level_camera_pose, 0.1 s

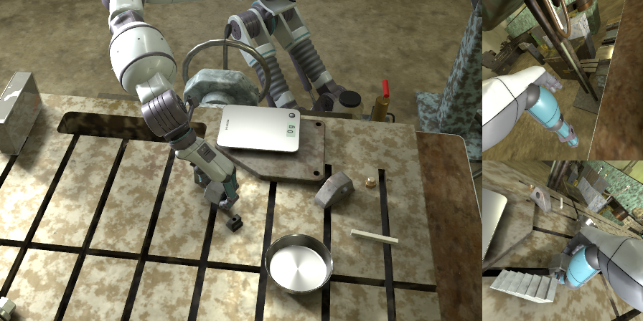R -57 1045 860, 0 100 0, 83 0 -55, 27, tips 22 36 152, 29 80 154, 6 88 155. L 711 800 1086, 0 100 0, -62 0 79, 119, tips 22 14 152, 30 -130 154, 6 -130 154. Camera 1076, 0 73 68, 100 0 0
R486761465500600500583500445027t500500500i500500500m500500500 L678700521500600500438500579119t500500500i500500500m500500500

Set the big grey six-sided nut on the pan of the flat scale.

R486761465500600500583500445012t502530490i500481494m501483494
